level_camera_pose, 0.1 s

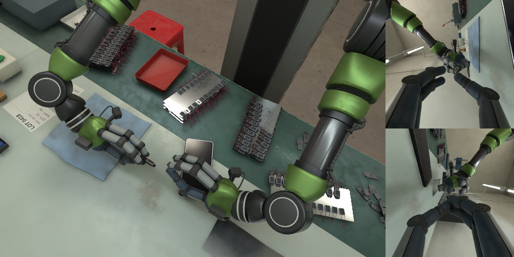R -71 529 261, 88 4 -47, 12 -98 14, 0, tips 0 -7 145, 12 6 146, -12 5 146. L 8 517 233, -86 -9 50, -20 96 -18, 15, tips 0 17 145, 12 -16 146, -12 -16 146. Camera 621, 7 84 54, 100 -9 0
R482632315588504453512402514000t500500500i500500500m500500500 L502629308414491550480596482015t500500500i500500500m500500500

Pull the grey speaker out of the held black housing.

R483632316587502451508401509000t500503499i500497499m500498499
